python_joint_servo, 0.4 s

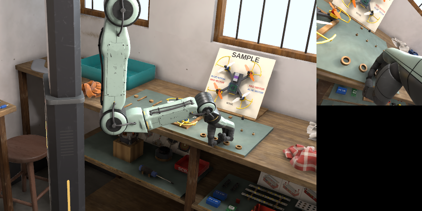R joints 8 -8 115 21 -73 -33, 503 28 10, 4 2 -100, 91 42 4, 1, tips 22 40 128, 25 68 130, 8 52 88, -13 49 78. Torso joints 686. Base. Camera -202 -1378 838, 27 88 -40, 96 -27 6
arm.servo_j([0.146, -0.148, 2.009, 0.372, -1.281, -0.582])
arm.gripper.move(0.001)
arm.move_thumb(0.022, 0.040, 0.128)
arm.move_index(0.025, 0.068, 0.130)
arm.move_middle(0.008, 0.052, 0.088)
arm.move_ring(-0.013, 0.049, 0.078)
torso.move(0.686)
base.move(0.000, 0.000, 0.000)

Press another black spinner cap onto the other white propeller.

arm.servo_j([0.109, -0.138, 2.119, 0.369, -1.396, -0.550])
arm.gripper.move(0.000)
arm.move_thumb(0.023, 0.050, 0.125)
arm.move_index(0.026, 0.060, 0.126)
arm.move_middle(0.008, 0.051, 0.082)
arm.move_ring(-0.013, 0.049, 0.074)
